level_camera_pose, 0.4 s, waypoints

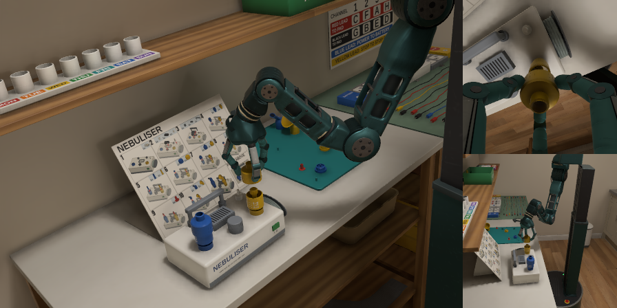R -31 624 1081, 0 100 1, 97 0 -26, 45, tips 0 -31 152, 27 15 152, -27 15 152. Base. Camera 827, -6 47 88, 99 13 0
R492656520500600501597500474045t500500500i500500500m500500500 B500500500

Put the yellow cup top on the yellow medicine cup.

R492660519500600500597500475031t500509497i487492495m512492496 B500500501
